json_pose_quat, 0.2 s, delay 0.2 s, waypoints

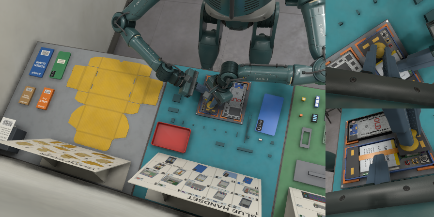R 367 -61 31, 4 83 -55, 100 -5 1, 0. L 424 -36 56, 26 -31 -91, -74 -67 2, 14. Base. Camera 830 98 1178, -28 -27 -92, -24 95 -20
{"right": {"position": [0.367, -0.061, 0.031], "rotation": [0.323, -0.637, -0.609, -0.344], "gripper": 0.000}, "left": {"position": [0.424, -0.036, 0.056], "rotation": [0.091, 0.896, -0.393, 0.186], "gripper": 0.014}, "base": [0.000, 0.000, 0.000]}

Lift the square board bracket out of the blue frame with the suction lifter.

{"right": {"position": [0.366, -0.063, 0.020], "rotation": [0.321, -0.641, -0.611, -0.336]}, "left": {"position": [0.433, -0.035, 0.057], "gripper": 0.000}}
